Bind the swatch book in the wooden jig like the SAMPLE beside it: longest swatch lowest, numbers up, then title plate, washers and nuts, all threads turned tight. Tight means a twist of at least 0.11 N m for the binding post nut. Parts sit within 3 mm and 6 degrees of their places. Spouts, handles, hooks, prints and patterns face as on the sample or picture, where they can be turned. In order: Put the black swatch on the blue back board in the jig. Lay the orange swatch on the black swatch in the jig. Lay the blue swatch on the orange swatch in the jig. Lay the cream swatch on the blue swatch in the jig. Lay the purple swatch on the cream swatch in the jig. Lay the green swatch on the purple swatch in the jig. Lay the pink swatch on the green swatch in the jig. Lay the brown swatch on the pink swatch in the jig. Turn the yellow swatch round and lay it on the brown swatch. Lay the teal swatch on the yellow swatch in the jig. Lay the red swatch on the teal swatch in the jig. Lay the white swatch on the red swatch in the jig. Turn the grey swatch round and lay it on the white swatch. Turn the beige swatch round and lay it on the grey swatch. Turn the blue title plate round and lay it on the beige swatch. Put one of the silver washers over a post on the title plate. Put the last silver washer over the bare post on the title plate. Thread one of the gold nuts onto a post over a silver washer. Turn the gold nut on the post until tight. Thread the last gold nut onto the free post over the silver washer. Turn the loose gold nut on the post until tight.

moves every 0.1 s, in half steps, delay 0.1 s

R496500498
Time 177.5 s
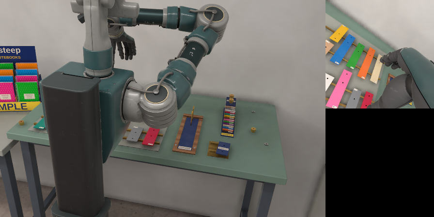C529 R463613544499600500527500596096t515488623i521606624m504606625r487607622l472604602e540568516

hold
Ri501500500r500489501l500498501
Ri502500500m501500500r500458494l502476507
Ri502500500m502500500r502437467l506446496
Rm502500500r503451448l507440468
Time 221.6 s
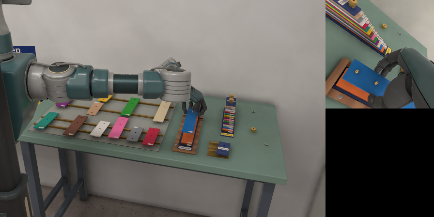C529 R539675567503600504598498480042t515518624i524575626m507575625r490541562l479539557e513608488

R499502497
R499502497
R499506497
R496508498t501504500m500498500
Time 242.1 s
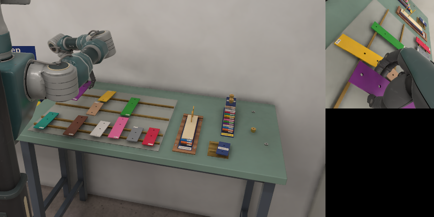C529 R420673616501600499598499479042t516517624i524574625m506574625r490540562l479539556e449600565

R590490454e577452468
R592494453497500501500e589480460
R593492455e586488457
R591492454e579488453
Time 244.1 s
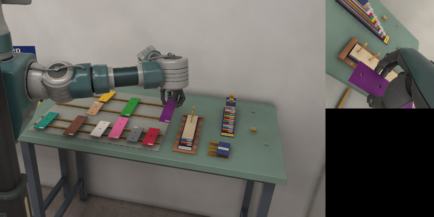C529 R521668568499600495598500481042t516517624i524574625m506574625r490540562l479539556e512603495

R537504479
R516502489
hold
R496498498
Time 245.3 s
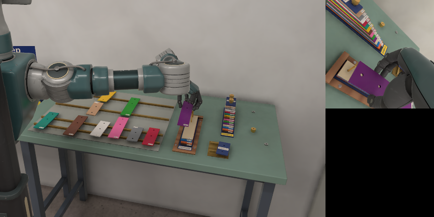C529 R536669569498600493598501481042t515517625i524574625m506574626r490540562l479539556e512604494

R524506506
R508510501500500500500
R501512498
R499508497
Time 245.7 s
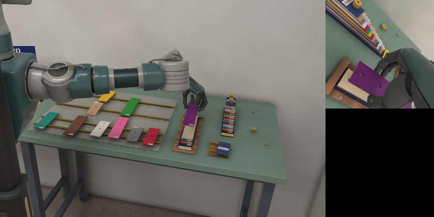C529 R540671570497600493598501480042t515517625i524574625m506574626r490540562l479539556e512603497

hold
hold
hold
hold
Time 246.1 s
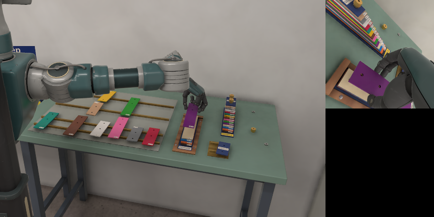C529 R540672570497600493598501480042t515517625i524574625m506574626r490540562l479539556e512603497

R497500497t501504499i499498500
R497502497500502500500
R498502499
R498502499
R496502498
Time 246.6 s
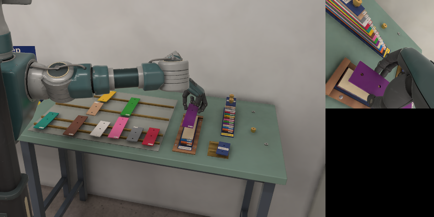C529 R540672570497600493598501479042t515517624i523574625m506574626r490540562l479539556e511603497

hold
hold
hold
R499502497500498500500
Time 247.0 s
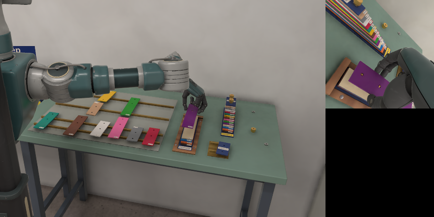C529 R540673570497600493598501479042t515517624i523574625m506574626r490540562l479539556e511603497

R499506497500496500500
R498508495500496500500e502512494
R497508497
R499508497
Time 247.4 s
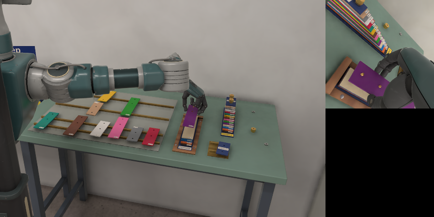C529 R540675570497600492598501481042t515517624i523574625m506574626r490540562l479539556e512605496

R498506499
R497506497
R497508497
R499512497
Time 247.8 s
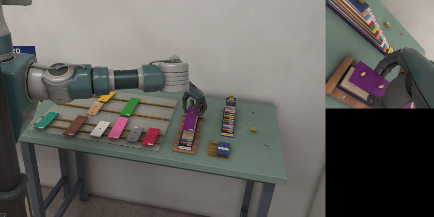C529 R540676570497600492598501481042t515517624i523574625m506574626r490540562l479539556e512605497

R498514499
R498514499
R498514499
R498514499
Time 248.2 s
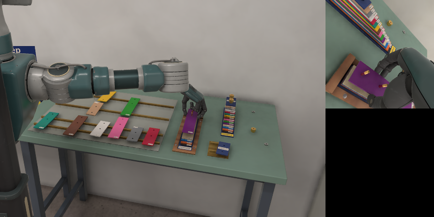C529 R540680570497600492598501481042t515517624i523574625m506574626r490540562l479539556e511605498

R496514498
R497514497
R499514497
R499512497
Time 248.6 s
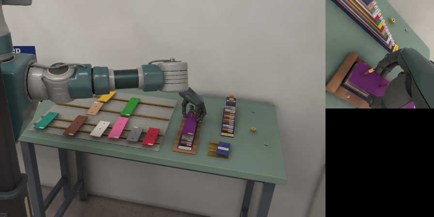C529 R540684570497600492598501481042t515517624i523574625m506574626r490540562l479539556e511606499

R498510499t499503500i500499500
Rt500501500m500499500
Rt500499500i500501500m500501500
R497498497i500502500m500502500
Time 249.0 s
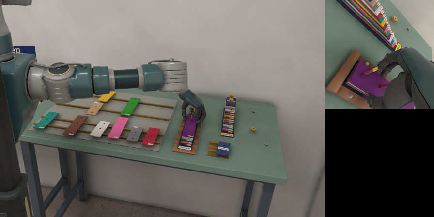C529 R540686570497600492598501481043t515516624i523574625m506574626r490540562l479539556e511606500

Rt500498500i500502500m500502500
Rt500497500i500503500m500503500
Rt500496500i500505500m500506500r500500501l500500501
Rt500498500r500500502l500500502
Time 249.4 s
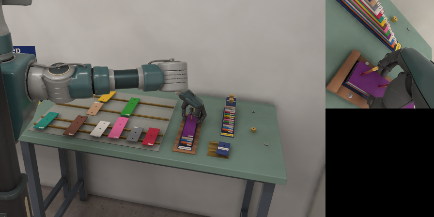C529 R540686570497600492598501481048t515514624i523577626m506577626r490540562l479539556e511606500

Rm500503499
Rr500500502l500500502
hold
Rr500500501
hold
Rr500500501
hold
R498496499
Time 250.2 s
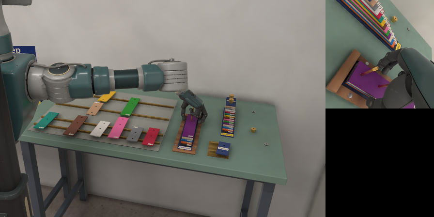C529 R540686570497600492598501481054t515512624i523581626m506581625r490540566l479539559e511606500

R498482499
R497466497
R497448497
R496432498
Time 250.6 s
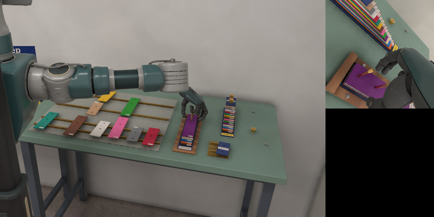C529 R540679570497600493598501481054t515512624i523581626m506581625r490540566l479539559e511605497

R491428501
R480434507
R455458524503500499500
R428484541
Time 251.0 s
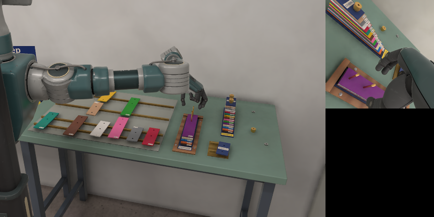C529 R535666573498600494598501481054t515512624i523581626m506581625r490540566l479539559e511604497

R414502548
R411508549503502499500
R413512545
R413516545503500499500
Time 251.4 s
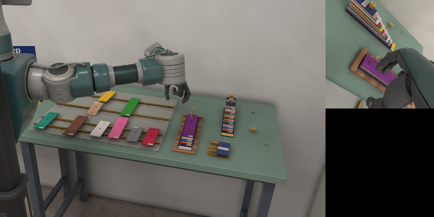C529 R517668583498600495598501480054t515512624i523581626m506581625r490540566l479539559e508601510

R415518546503500499500
R414520548503500499500e467490571
R414520548503500499500
R414518548503502499500
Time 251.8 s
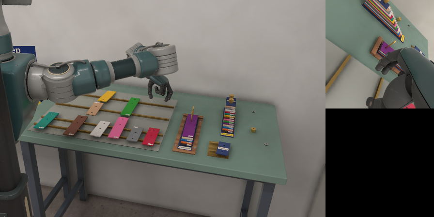C529 R498673594499600497598500481054t515512624i523581626m506581625r490540566l479539559e501600525

R415520546503502499500
R415520546503500499500
R420518544503500499500
R427516538
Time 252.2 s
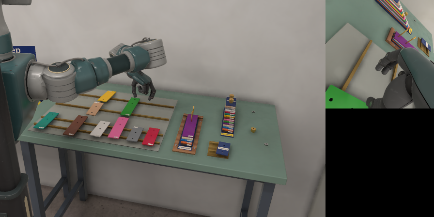C529 R480677605500600499598499480054t515512624i523581626m506581625r490540566l479539559e490602540

R444512528502500501500
R464508517
R482502507502500501500
hold
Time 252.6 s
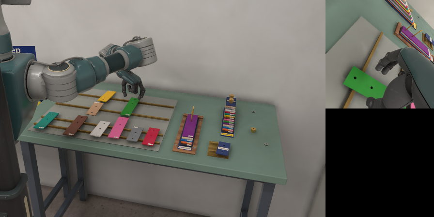C529 R471680609500600499598500479054t515512624i523581626m506581625r490540566l479539559e485603546

hold
hold
R503510499501500498500
R504520500502500496500
R503526499502500496500
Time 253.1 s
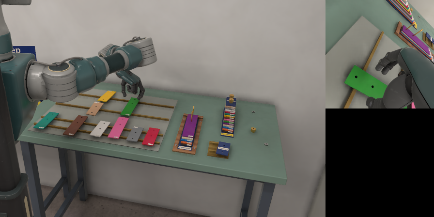C529 R472681609501600500598499479054t515512624i523581626m506581625r490540566l479539559e484604546

R501526498
R501524498501500498500
R499520497
R498510499
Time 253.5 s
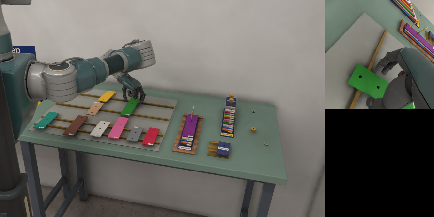C529 R473687609502600500598498479054t515512624i523581626m506581625r490540566l479539559e483607547

R499502497
hold
Rt500503500i500497500m500497500
Rt500505500i500495500m500495500
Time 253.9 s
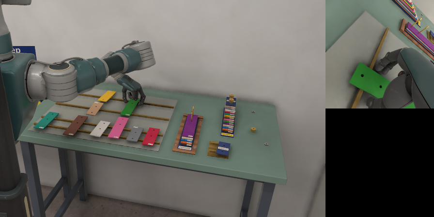C529 R473688609502600500598498479053t515512624i523581626m506581625r490540566l479539559e483607547

Rt500505500i500495500
Rt500504500i500495500m500495500
Rt500504500i500495500m500495500
Rt500499500i500499500m500495500
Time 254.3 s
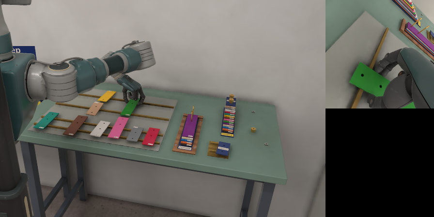C529 R473688609502600500598498479043t515517624i523575626m506575625r490540566l479539559e483607547

Rt500501500i500499500m500499500
Rt500504500i500499500m500501500r500500498l500500499
Ri500498500m500500499l500500498
Rm500499500r500500497
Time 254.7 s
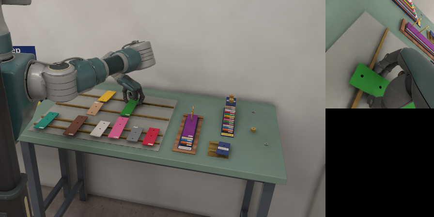C529 R473688609502600500598498479043t515517625i524574626m506575625r490540565l478539559e484607547

Ri500497499
Rm500498500l501500499
hold
R499496497
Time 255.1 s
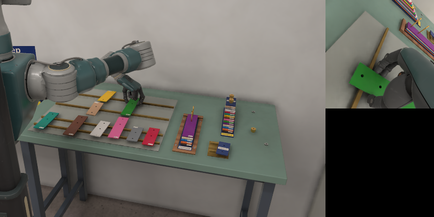C529 R473688609502600500598498479042t515517625i524574625m506574626r491540563l479539557e484607547

R499484497
R499468497
R506446492
R517432481
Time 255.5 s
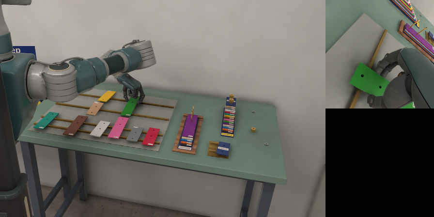C529 R473683609502600501598498479042t515517625i524573625m506574625r491540563l479539557e485604545

R540440463
R560458447499500502500
R571474437
R573482436e551490428
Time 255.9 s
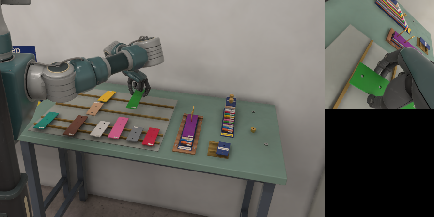C529 R483672601501600500598499479042t515517625i524573625m506574625r491540563l479539557e496600533

R573484438498500499500
R571482437497500501500
R572484435
R573486436
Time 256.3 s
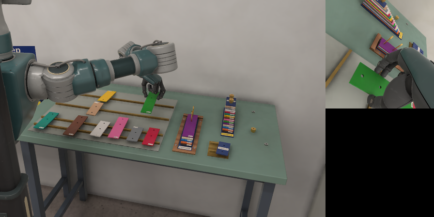C529 R500668587501600499598499479042t515517625i524573625m506574625r491540563l479539557e506600515

R573488436
R571492437
R567498440500502500500
R560506445497502501500t501504499
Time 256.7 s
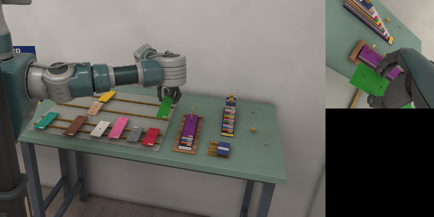C529 R516666574500600499598499479042t515517625i524573625m506574625r491540563l479539557e511604497

R546508459
R529504473
R513502486
hold
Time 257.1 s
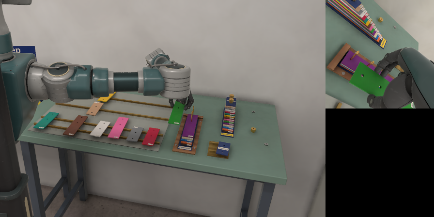C529 R526668566500600498598500478042t515517624i524574625m506574625r491540563l479539557e512606490

hold
hold
R510498502
R525498508498500499500
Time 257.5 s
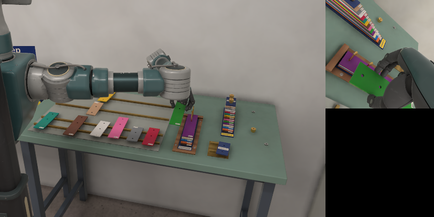C529 R527668566500600498598499479042t515517624i524574625m506574625r491540563l479539557e512606490

R536500511496498498500
R544502515496498498500
R544502515496500498500
R538502512496500498500
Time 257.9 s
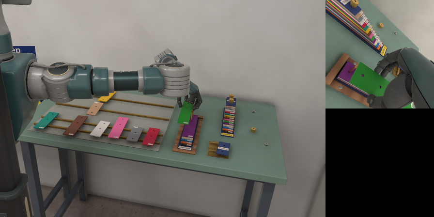C529 R536669570501600495598498479042t515517624i524574625m506574625r491540563l479539557e512605494

R523508508
R508512501
R501510498
R499506497500500500500
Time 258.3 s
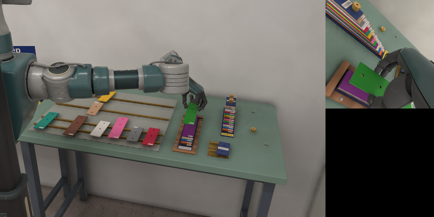C529 R540671571501600494598498480042t515517624i524574625m506574625r491540563l479539557e512605496

hold
hold
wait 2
R498500499
R498502499
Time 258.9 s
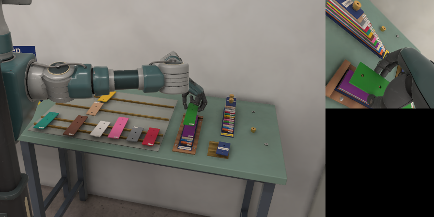C529 R540672571501600493598498480042t515517624i524574625m506574625r491540563l479539557e512605497

R497504497
R497502497
R499502497
hold
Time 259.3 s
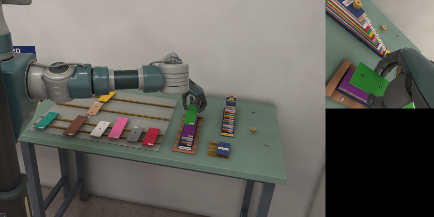C529 R540673571501600493598498480042t515517624i524574625m506574625r491540563l479539557e512605497

hold
R496498498
hold
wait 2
R499502497
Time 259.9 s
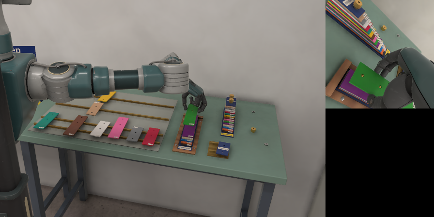C529 R540673571501600493598498480042t515517624i524574625m506574625r491540563l479539557e512605497

R499506497
R499508497
R497508497
R497506497
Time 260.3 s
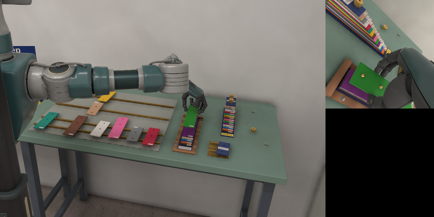C529 R540675571501600493598498480042t515517624i524574625m506574625r491540563l479539557e512606497

R496506498
R498508499
R498510499e498496506
R499512497e497496507
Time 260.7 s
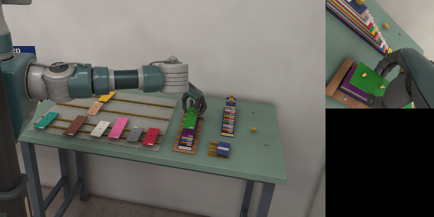C529 R540677571501600493598498480042t515517624i524574625m506574625r491540563l479539557e511605498

R496514498e499498508
R496516498
R499516497
R499516497
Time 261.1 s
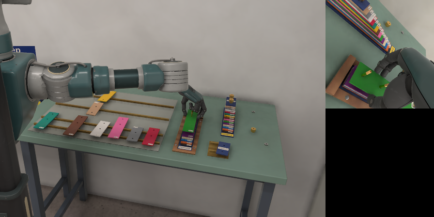C529 R540681571501600493598498480042t515517624i524574625m506574625r491540563l479539557e511605499

R498516499
R496514498
R497510497t500503500i500498500
R499506497t500501500i500499500m500499500
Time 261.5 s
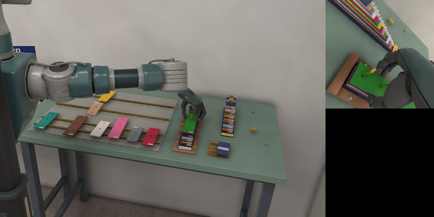C529 R540684571501600493598498480042t515517624i524574625m506574625r491540563l479539557e511606500

Rt500499500i500501500m500501500
Rt500499500m500502500
Rt500498500i500502500m500503500
Rt500497500i500503500m500503500
Ri500505500m500504500r500500501
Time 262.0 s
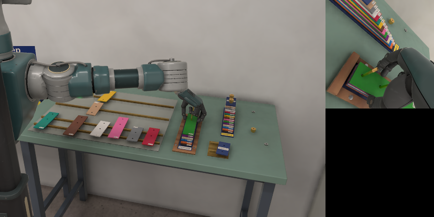C529 R540685571501600493598498480046t515515624i524575625m506577626r491540563l479539557e511606500

Rt500499500r500500502l500500502
hold
Rr500500502
Rl500500501
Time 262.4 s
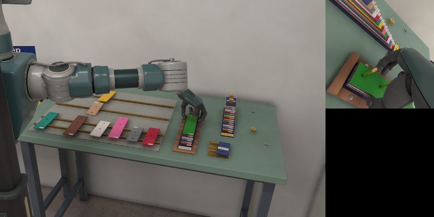C529 R540685571501600493598498480052t515513624i524580625m506580626r491540566l479539559e511606500

hold
Rl500500501
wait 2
R496480498
R496460498
R497440497
